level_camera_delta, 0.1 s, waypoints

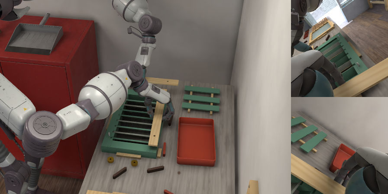R 50 1092 1237, 0 100 0, 99 0 -14, 31, tips 22 30 153, 33 81 155, 9 81 155. L -21 1074 1472, 1 100 0, 17 0 98, 31, tips 21 -31 153, 34 -82 155, 9 -83 154. Base. Camera 1167, 0 63 78, 100 1 0

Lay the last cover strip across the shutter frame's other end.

R474499476500468500486t501514497i499492498m500494498 L500499500500500501486t501488497i499508498m500505498 B500500500
